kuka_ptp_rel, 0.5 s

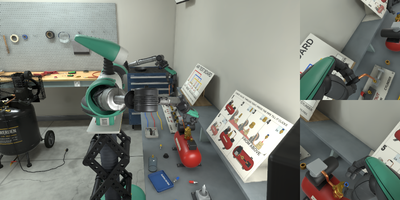R joints 117 50 -124 116 -111 36 -115, 485 -90 255, -3 23 -97, 96 29 4, 24, tips 15 28 124, 23 65 125, 6 68 125, -10 40 65, -21 39 59. L joints 78 88 -60 110 100 -68 -7, 443 351 373, 1 0 -100, -87 50 -1, 8, tips 16 -35 124, 24 -58 125, 6 -58 125, -10 -43 56, -22 -42 51. Torso joints 367. Base. Camera 184 -1119 818, 6 93 -37, 100 -6 0

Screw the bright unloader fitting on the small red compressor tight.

R: PTP_REL {A1 -1.14, A2 -3.02, A3 1.81, A4 -6.31, A5 21.58, A6 -0.31, A7 -44.08}
R: GRIP(25.1)
R: SET_thumb({thumb_x 0.1, thumb_y -1.2, thumb_z 1.1})
R: SET_index({index_x 0.0, index_y 2.0, index_z 1.0})
R: SET_middle({middle_x 0.0, middle_y -0.5, middle_z 0.5})
L: PTP_REL {A1 0.04, A2 0.01, A3 0.03, A4 0.02, A5 0.02, A6 -0.05, A7 0.02}
L: GRIP(0.0)
